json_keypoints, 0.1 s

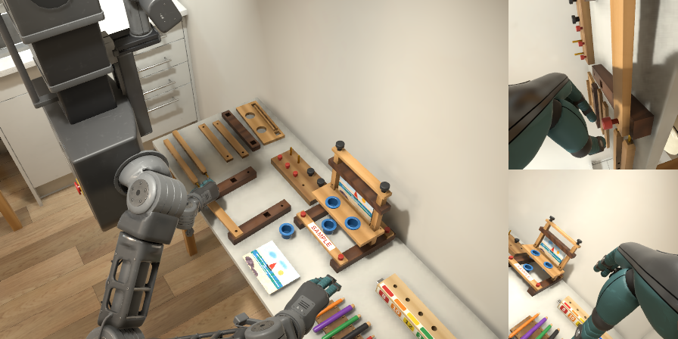R 236 -562 372, 39 14 -91, 86 30 41, 96, tips 15 -12 123, 21 106 124, 4 106 125, -13 107 122. L 279 107 81, 13 86 -49, -99 13 -2, 14, tips 15 -26 124, 15 -68 125, 6 -43 74, -10 -40 66. Base. Camera -114 -946 1366, 34 59 -73, 85 -53 -3
{"right": {"points": [189.4, -578.1, 481.3, 186.2, -579.2, 348.1, 285.9, -544.0, 395.9], "thumb": [15.0, -12.1, 123.1], "index": [21.1, 105.7, 124.2], "middle": [4.0, 106.3, 125.3], "ring": [-12.5, 106.7, 121.6]}, "left": {"points": [263.9, 3.4, 139.1, 262.2, 109.4, 80.3, 295.7, 104.8, 80.9], "thumb": [14.7, -26.5, 124.2], "index": [14.9, -67.5, 125.2], "middle": [6.3, -43.2, 73.8], "ring": [-9.8, -40.0, 65.9]}, "base": [0.0, 0.0, 0.000]}

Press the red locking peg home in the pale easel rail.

{"right": {"points": [189.4, -578.1, 481.1, 186.2, -579.3, 347.9, 285.9, -544.0, 395.7], "thumb": [14.9, -12.0, 123.1], "ring": [-12.6, 106.7, 121.6]}, "left": {"points": [264.8, 14.7, 157.2, 259.7, 109.3, 81.7, 293.4, 106.1, 83.1], "thumb": [14.8, -26.5, 124.3], "index": [14.8, -67.0, 125.2], "middle": [6.2, -43.2, 73.5], "ring": [-9.8, -40.1, 65.5]}}
